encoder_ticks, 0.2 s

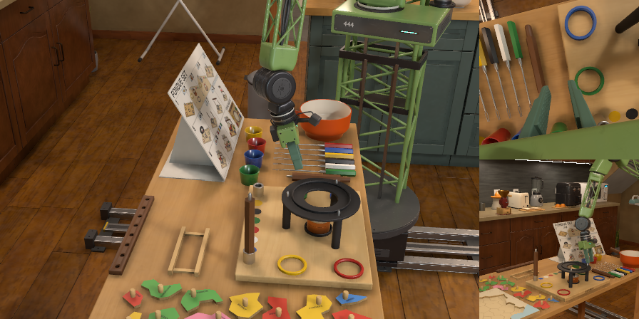R joints 4 60 105 38 27 -154, 816 14 78, -10 29 -95, 91 40 3, 31. Torso joints 816. Base. Camera 2158 505 885, -78 -39 -49, -45 89 0
2094,2731,3246,2482,2358,295,31,816,0,0,2048

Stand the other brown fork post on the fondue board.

2110,2746,3291,2568,2332,222,31,816,0,0,2048
